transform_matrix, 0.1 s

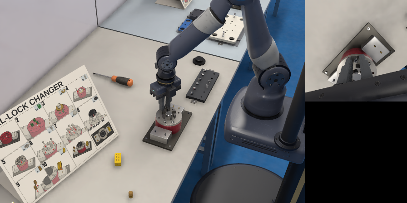R 401 168 80, 0 0 -100, -51 -86 0, 18. Base. Camera 5 1190 1069, 30 -69 -66, -91 -40 0
matrix: 0.862 -0.508 0.002 0.401 -0.508 -0.862 -0.004 0.168 0.004 0.003 -1.000 0.080; gripper: 0.018
base: 0.000 0.000 0.000

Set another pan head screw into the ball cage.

matrix: 0.870 -0.493 0.002 0.403 -0.493 -0.870 -0.004 0.167 0.004 0.003 -1.000 0.079; gripper: 0.025
